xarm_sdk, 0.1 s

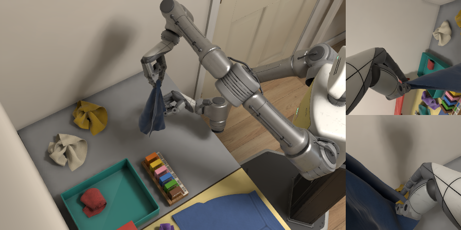R 657 92 154, 71 67 -21, 68 -73 0, 12, tips 15 30 134, 17 69 136, 7 47 80, -11 44 71. L 664 119 361, -34 62 -71, -82 -56 -10, 0, tips 17 -42 133, 18 -57 134, 7 -48 68, -11 -47 60. Base. Camera 452 919 1504, 9 -52 -85, -96 -26 6
right.set_servo_cartesian([657.4, 92.0, 154.3, 180.0, -78.1, 43.2])
right.set_gripper_position(97)
right.move_thumb(15.2, 30.2, 133.8)
right.move_index(16.6, 69.3, 135.6)
right.move_middle(6.7, 47.1, 80.5)
right.move_ring(-10.9, 43.8, 71.3)
left.set_servo_cartesian([663.5, 118.6, 361.0, -172.3, 44.5, -50.3])
left.set_gripper_position(0)
left.move_thumb(17.1, -41.6, 133.4)
left.move_index(17.9, -57.1, 134.5)
left.move_middle(7.0, -48.4, 67.6)
left.move_ring(-11.2, -46.8, 60.4)
base.move(0.0, 0.0, 0.0)

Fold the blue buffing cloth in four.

right.set_servo_cartesian([656.5, 93.9, 154.3, 179.9, -78.1, 43.2])
right.set_gripper_position(52)
right.move_thumb(15.2, 33.2, 134.8)
right.move_index(16.6, 64.4, 135.6)
right.move_middle(6.5, 47.7, 80.0)
right.move_ring(-10.2, 43.3, 71.0)
left.set_servo_cartesian([663.5, 118.4, 361.1, -172.3, 44.5, -50.3])
left.set_gripper_position(4)
left.move_thumb(18.1, -55.5, 128.4)
left.move_index(20.0, -43.2, 128.6)
left.move_middle(6.9, -47.8, 68.2)
left.move_ring(-11.1, -46.8, 60.4)
